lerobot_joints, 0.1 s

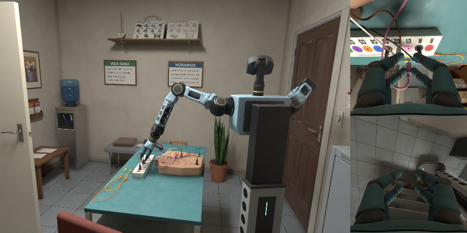R joints -38 132 9 124 -82 48 50, 373 -320 191, -2 -10 -99, -100 0 2, 24, tips 18 -20 131, 19 20 131, -19 20 131, -19 -20 131. L joints -48 129 -46 95 -40 -5 145, 240 690 115, 9 41 -91, -97 26 2, 17, tips 18 17 131, 19 -17 131, -19 -11 131, -19 12 131. Torso joints 828. Base. Camera -1241 672 693, 97 -12 -19, -12 -99 2
{"right_j1.pos": -37.8, "right_j2.pos": 132.5, "right_j3.pos": 8.7, "right_j4.pos": 124.2, "right_j5.pos": -81.7, "right_j6.pos": 48.1, "right_j7.pos": 49.9, "right_grip.pos": 21, "right_thumb_x.pos": 18.3, "right_thumb_y.pos": -19.6, "right_thumb_z.pos": 131.0, "right_index_x.pos": 18.6, "right_index_y.pos": 20.1, "right_index_z.pos": 131.2, "right_middle_x.pos": -18.6, "right_middle_y.pos": 20.1, "right_middle_z.pos": 131.3, "right_ring_x.pos": -18.6, "right_ring_y.pos": -19.6, "right_ring_z.pos": 131.2, "left_j1.pos": -47.9, "left_j2.pos": 129.3, "left_j3.pos": -45.9, "left_j4.pos": 95.5, "left_j5.pos": -40.5, "left_j6.pos": -5.3, "left_j7.pos": 144.6, "left_grip.pos": 15, "left_thumb_x.pos": 18.5, "left_thumb_y.pos": 16.7, "left_thumb_z.pos": 131.0, "left_index_x.pos": 18.6, "left_index_y.pos": -16.8, "left_index_z.pos": 131.1, "left_middle_x.pos": -18.6, "left_middle_y.pos": -10.7, "left_middle_z.pos": 131.0, "left_ring_x.pos": -18.6, "left_ring_y.pos": 11.6, "left_ring_z.pos": 131.0, "t1.pos": 828.4, "forward.pos": 0.0, "left.pos": 0.0, "turn_left.pos": 0.0}

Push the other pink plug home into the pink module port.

{"right_j1.pos": -37.8, "right_j2.pos": 132.4, "right_j3.pos": 8.7, "right_j4.pos": 124.2, "right_j5.pos": -81.7, "right_j6.pos": 48.1, "right_j7.pos": 49.9, "right_grip.pos": 21, "right_thumb_x.pos": 18.3, "right_thumb_y.pos": -19.7, "right_thumb_z.pos": 131.0, "right_index_x.pos": 18.6, "right_index_y.pos": 19.9, "right_index_z.pos": 130.8, "right_middle_x.pos": -18.6, "right_middle_y.pos": 20.3, "right_middle_z.pos": 131.1, "right_ring_x.pos": -18.6, "right_ring_y.pos": -19.5, "right_ring_z.pos": 131.2, "left_j1.pos": -57.4, "left_j2.pos": 128.2, "left_j3.pos": -40.6, "left_j4.pos": 92.7, "left_j5.pos": -36.6, "left_j6.pos": -9.7, "left_j7.pos": 144.4, "left_grip.pos": 15, "left_thumb_x.pos": 18.5, "left_thumb_y.pos": 16.3, "left_thumb_z.pos": 131.4, "left_index_x.pos": 18.6, "left_index_y.pos": -16.9, "left_index_z.pos": 131.5, "left_middle_x.pos": -18.6, "left_middle_y.pos": 2.7, "left_middle_z.pos": 124.6, "left_ring_x.pos": -18.6, "left_ring_y.pos": -2.1, "left_ring_z.pos": 124.8, "t1.pos": 828.4, "forward.pos": 0.1, "left.pos": 0.0, "turn_left.pos": 0.0}
